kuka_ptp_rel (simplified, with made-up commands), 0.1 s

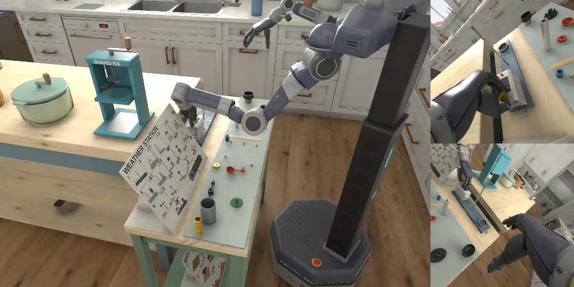R joints 41 74 -64 81 86 -68 -22, 584 -116 1118, 10 14 -98, 57 80 17, 96, tips 15 -12 123, 21 106 124, 4 106 125, -13 107 122, -28 104 102. L joints 47 47 -29 56 56 -87 -71, 554 382 917, 0 0 -100, -65 76 0, 21, tips 17 -28 124, 24 -64 126, 5 -64 126, -11 -43 56, -22 -41 51. Torso joints 658. Base. Camera -356 1167 1705, 56 -57 -61, -73 -69 -2

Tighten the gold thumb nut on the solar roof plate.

L: PTP_REL {A1 0.39, A2 -4.13, A3 0.14, A4 6.63, A5 -6.41, A6 3.68, A7 11.70}
L: GRIP(30.2)
L: SET_thumb({thumb_x -0.2, thumb_y 2.5, thumb_z 0.0})
L: SET_index({index_x -1.0, index_y -4.1, index_z -0.2})
L: SET_middle({middle_x 0.0, middle_y -2.9, middle_z -0.2})
L: SET_ring({ring_x -0.3, ring_y 0.8, ring_z 1.9})
